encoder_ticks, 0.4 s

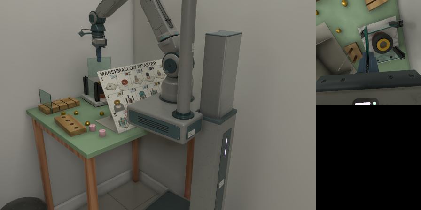R joints 0 27 1 96 0 57 -64, 584 8 261, 1 1 -100, 90 -43 0, 3. Torso joints 593. Base. Camera -640 1029 617, 57 -73 -37, -78 -62 2
2051,2360,2062,3136,2048,2692,1323,3,593,0,0,2048

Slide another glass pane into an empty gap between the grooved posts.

2096,2347,2062,3200,2046,2642,1150,0,592,0,0,2048
